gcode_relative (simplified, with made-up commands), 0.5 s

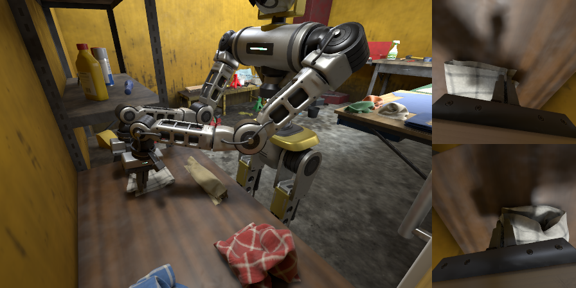R 530 -175 848, 15 4 -99, -99 -2 -15, 3. L 515 -68 848, 17 -16 -97, 99 4 16, 3. Base. Camera 580 517 1269, -46 -76 -46, -85 52 -2

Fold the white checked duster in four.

T1 G91 G1 X7.4 Y-0.4 Z-1.1 A0.0 B0.0 C0.0 S0.0
T2 G91 G1 X1.8 Y-0.8 Z0.4 A0.0 B0.0 C0.0 S0.0
